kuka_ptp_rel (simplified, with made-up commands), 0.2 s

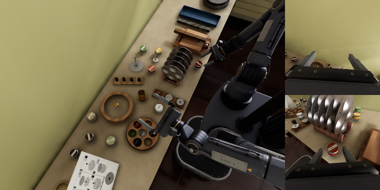R joints 91 35 26 125 53 39 18, 310 -353 66, 64 51 -57, 62 -78 0, 66. L joints 3 -26 -7 138 -56 -21 -127, 416 250 438, 98 -20 -8, -15 -90 41, 110. Torso joints 539. Base. Camera 270 485 1138, 25 -36 -90, -88 -46 -6

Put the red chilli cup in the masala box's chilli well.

R: PTP_REL {A1 -1.13, A2 4.18, A3 1.03, A4 -0.44, A5 2.34, A6 -3.95, A7 -2.83}
L: PTP_REL {A1 -0.06, A2 -0.05, A3 -0.13, A4 0.02, A5 -0.14, A6 -0.02, A7 0.08}
